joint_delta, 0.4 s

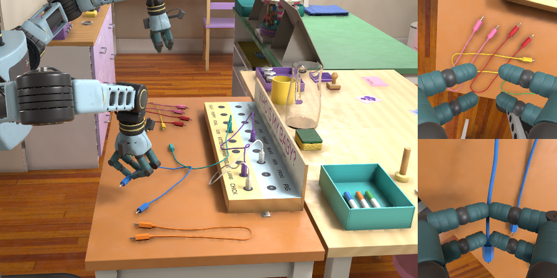R joints 118 46 -122 122 -78 66 -80, 400 -137 60, 2 8 -100, 85 -52 -2, 0, tips 19 -5 109, 19 7 109, -19 9 108, -19 -9 108. L joints 141 70 -126 92 -79 94 -61, 483 430 224, 16 4 -99, 20 -98 0, 19, tips 19 18 109, 19 -18 109, -19 -18 109, -19 18 109. Torso joints 562. Base. Camera 462 -1283 696, 9 90 -42, 100 -9 2

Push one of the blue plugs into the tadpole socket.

R497644590491610364310500t500505496i500490493m500492495r500508495 L499499499499500498500501t500500500i500500500m500500500r500500500 B500500500
